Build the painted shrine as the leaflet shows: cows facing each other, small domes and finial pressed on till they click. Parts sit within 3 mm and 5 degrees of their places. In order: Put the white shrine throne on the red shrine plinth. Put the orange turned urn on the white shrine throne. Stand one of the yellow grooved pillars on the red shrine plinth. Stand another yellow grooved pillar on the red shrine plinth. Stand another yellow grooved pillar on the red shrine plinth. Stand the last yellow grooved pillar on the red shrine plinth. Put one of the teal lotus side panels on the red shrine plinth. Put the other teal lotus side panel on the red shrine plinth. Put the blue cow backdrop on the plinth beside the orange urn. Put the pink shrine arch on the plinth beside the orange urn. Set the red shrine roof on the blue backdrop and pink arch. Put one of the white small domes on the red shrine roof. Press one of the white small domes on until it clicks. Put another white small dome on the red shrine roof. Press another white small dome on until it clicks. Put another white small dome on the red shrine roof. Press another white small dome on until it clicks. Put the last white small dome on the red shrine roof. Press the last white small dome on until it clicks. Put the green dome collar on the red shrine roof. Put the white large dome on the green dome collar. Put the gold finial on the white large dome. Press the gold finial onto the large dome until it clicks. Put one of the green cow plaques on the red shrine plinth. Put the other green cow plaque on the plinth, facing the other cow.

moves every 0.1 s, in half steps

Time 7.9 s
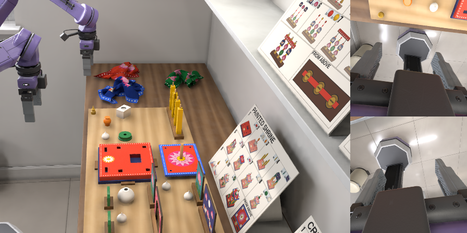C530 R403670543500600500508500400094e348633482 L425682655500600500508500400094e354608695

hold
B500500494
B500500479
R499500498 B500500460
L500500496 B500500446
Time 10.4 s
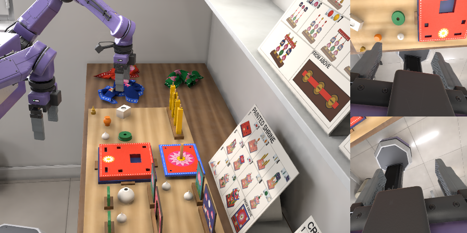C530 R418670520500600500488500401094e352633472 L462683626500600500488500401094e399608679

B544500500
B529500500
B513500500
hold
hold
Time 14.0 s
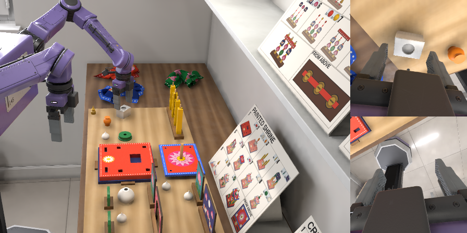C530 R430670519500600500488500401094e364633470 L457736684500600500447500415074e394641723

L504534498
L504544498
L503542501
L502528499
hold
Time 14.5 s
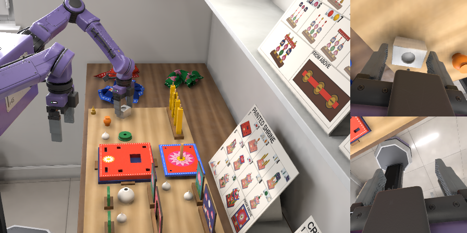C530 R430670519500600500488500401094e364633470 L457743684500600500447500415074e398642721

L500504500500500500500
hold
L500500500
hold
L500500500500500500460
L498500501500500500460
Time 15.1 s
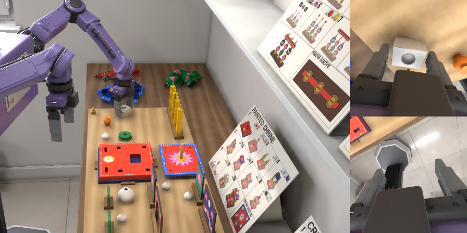C530 R430670519500600500488500401094e364633470 L457744684500600500447500415056e398642721

L498500501500500500460
L500500500500500500490
L500500500500500500490
L500500500500500500490
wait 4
L501478493500498500500e493498503
L503458483500496500500e495486498
L511448451500488500500e517468479
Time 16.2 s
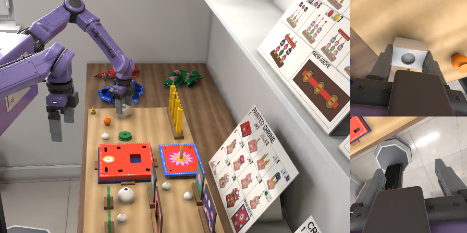C530 R430670519500600500488500401094e364633470 L457742683500600500447500415055e398642721

L518452417500482500500e547452454
L524466384500474500500e577444428
L528480362500472500500e590448409
L531488350498468501500e595454395
L531492345497468499500e591464386
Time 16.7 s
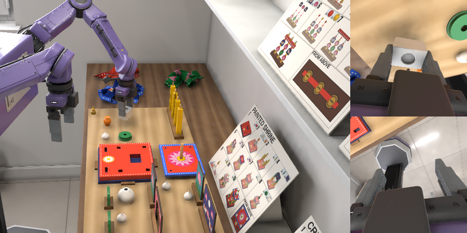C530 R430670519500600500488500401094e364633470 L462735663500600501461501408055e411632708

L531492345497466499500e584472381
L530492344497466499500e574480377
L530490344497466499500e566486374
L530490342497466499500e557494373
L530490344497468499500e550500372
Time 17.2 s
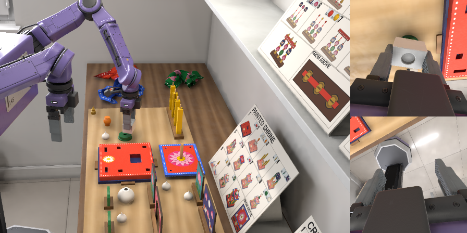C530 R430670519500600500488500401094e364633470 L468734634500600501483501402055e425627685

L530492344497466499500e541508372
L531492345499466498500e534514371
L531492345499466498500e526522372
L529494355499470498500
L527498369497472499500
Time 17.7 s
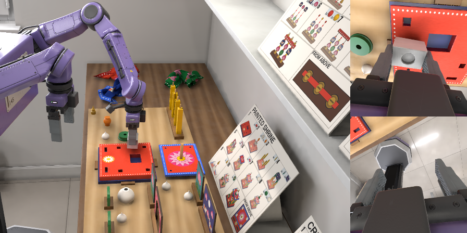C530 R430670519500600500488500401094e364633470 L474732605500600501504501400055e432630660

L521506401497478499500
L515514432
L510512463499492498500
hold
hold
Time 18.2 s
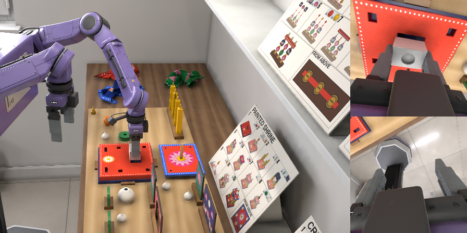C530 R430670519500600500488500401094e364633470 L477734591500600500514500401055e434635648

hold
hold
L504504500
L507508501
L505514502
L503516501
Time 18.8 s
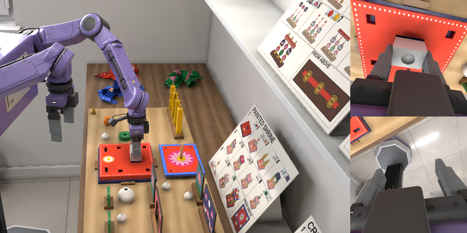C530 R430670519500600500488500401094e364633470 L478735591500600500514500401055e434636647

L502520499
L500522500
L500526500
L500526500
L500520500
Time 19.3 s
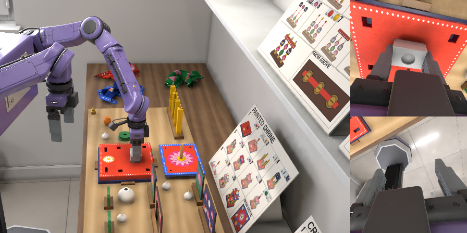C530 R430670519500600500488500401094e364633470 L478740591500600500515500401055e435639646

hold
hold
hold
L500502500500500500513
hold
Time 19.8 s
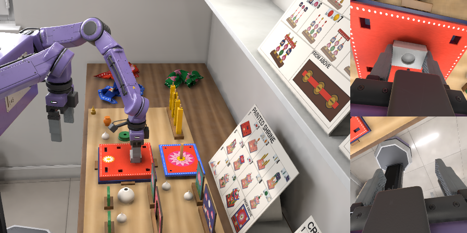C530 R430670519500600500488500401094e364633470 L478741591500600500515500401055e435639646

hold
hold
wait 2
L500474500e499488512
L498448505e494472520
L490418522500502500500
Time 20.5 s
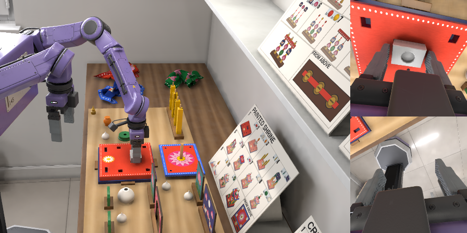C530 R430670519500600500488500401094e364633470 L478738591500600500514500401068e435638647

L478408547500504500500
L459428580500508500500
L444460609500512500500e470434604
L433494629501514502500
L429512640501514502500
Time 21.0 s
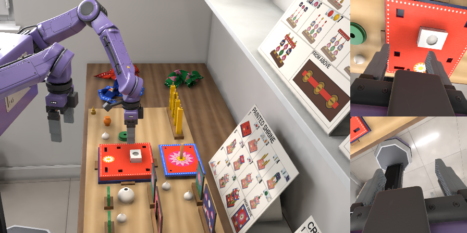C530 R430670519500600500488500401094e364633470 L471727605501600500509500400068e429625662

L428522642501514502500
L425524641501514502500e458478616
L425526641501516502500e453488615
L425526639501516502500e446494619
L425526641501516502500e438500616
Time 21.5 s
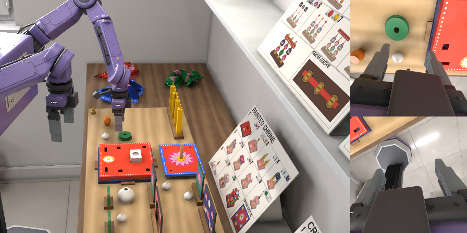C530 R430670519500600500488500401094e364633470 L457731632501600500500500400068e421620684

L426526639501514502500e430504613
L430524628501514502500e429508605
L437524614501512502500e429512591
L448520589501510502500e440512571
L462514566503508501500e454510549
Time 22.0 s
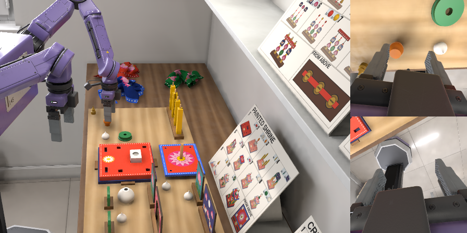C530 R430670519500600500488500401094e364633470 L445735656501600499491499400068e407622704

L476508539e471506528
Le486502513
L495502509
hold
hold
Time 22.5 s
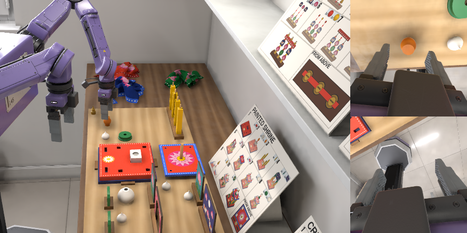C530 R430670519500600500488500401094e364633470 L442736661500600500489500401068e404623707

hold
hold
L501516502498500501484
L501530502
L501544502
L502548499
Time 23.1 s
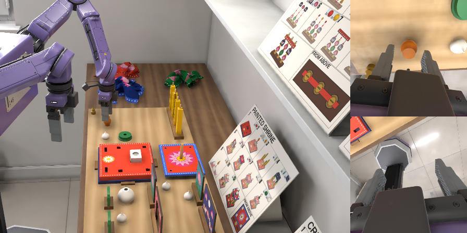C530 R430670519500600500488500401094e364633470 L442741661500600500489500401052e406624707

L502542499
L500534500
hold
hold
L500504500
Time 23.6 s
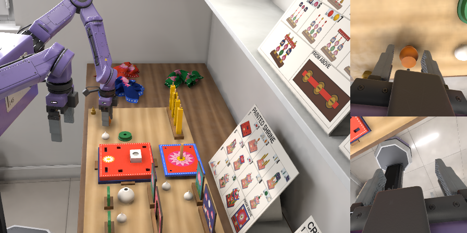C530 R430670519500600500488500401094e364633470 L442746661500600500489500401052e410627705

hold
hold
hold
L500500500500500500460
L498500501500500500460
L498500501500500500460
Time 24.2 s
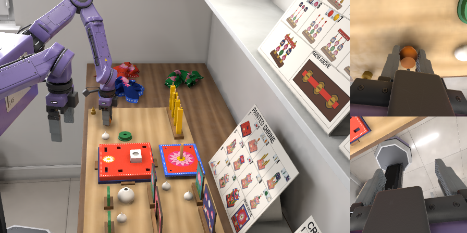C530 R430670519500600500488500401094e364633470 L442746661500600500489500401033e410627705

L500500500500500500490
L500500500500500500490
L500500500500500500490
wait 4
L502478495e488492508
L507458486e482482504
L521446460e498476486
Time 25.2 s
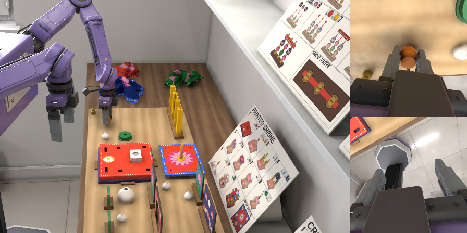C530 R430670519500600500488500401094e364633470 L442744660500600499489499401031e409626706

L537448431e524476456
L550460403e552482430
L559470383e564490414
L564476370e566498404
L566478365e565506401
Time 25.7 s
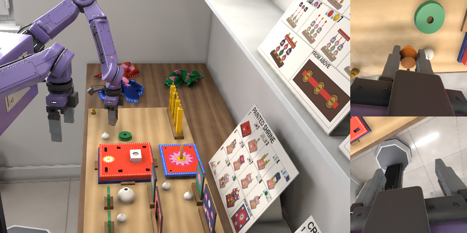C530 R430670519500600500488500401094e364633470 L451736644500600501489501401031e417623693

L565478363e560512399
L565480363e553516399
L565480363e548522397
L565480363e543526397
L567480362e539532397
